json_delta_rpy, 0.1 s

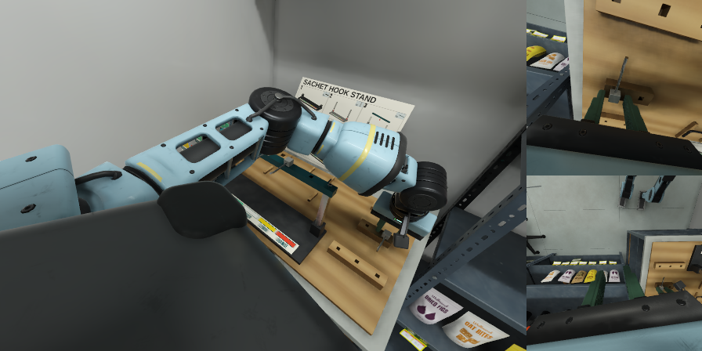R 393 -164 1149, 0 0 -100, -34 94 0, 32. L 582 104 914, 23 4 -97, -14 99 0, 33. Base. Head 51 41. Camera 130 66 1389, 47 58 -66, 78 -63 0

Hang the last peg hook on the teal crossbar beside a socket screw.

{"left": {"position": {"x": 0.3, "y": -0.1, "z": -0.6}}}
